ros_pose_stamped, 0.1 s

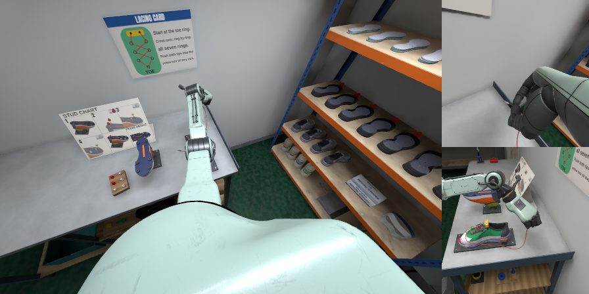R 874 -312 183, 33 11 -94, 40 -92 3, 0, tips 22 46 129, 25 64 131, 8 54 76, -14 52 68. Base. Camera 94 -36 822, 51 -28 -81, -48 -88 0
pose: {position: {x: 0.8737, y: -0.3123, z: 0.1833}, orientation: {x: -0.963, y: -0.203, z: -0.178, w: 0.022}}
gripper: {position: 0.0000}
thumb: {thumb_x: 0.0219, thumb_y: 0.0461, thumb_z: 0.1290}
index: {index_x: 0.0248, index_y: 0.0642, index_z: 0.1314}
middle: {middle_x: 0.0084, middle_y: 0.0543, middle_z: 0.0755}
ring: {ring_x: -0.0143, ring_y: 0.0515, ring_z: 0.0676}
base: {forward: 0.0000, left: 0.0000, turn_left: 0.000}

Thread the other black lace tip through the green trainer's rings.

pose: {position: {x: 0.8489, y: -0.3096, z: 0.1800}, orientation: {x: -0.957, y: -0.226, z: -0.180, w: 0.018}}
thumb: {thumb_x: 0.0259, thumb_y: 0.0651, thumb_z: 0.1165}
index: {index_x: 0.0288, index_y: 0.0472, index_z: 0.1199}
middle: {middle_x: 0.0084, middle_y: 0.0544, middle_z: 0.0756}
ring: {ring_x: -0.0143, ring_y: 0.0515, ring_z: 0.0677}
base: {forward: -0.0002, left: 0.0000, turn_left: 0.000}
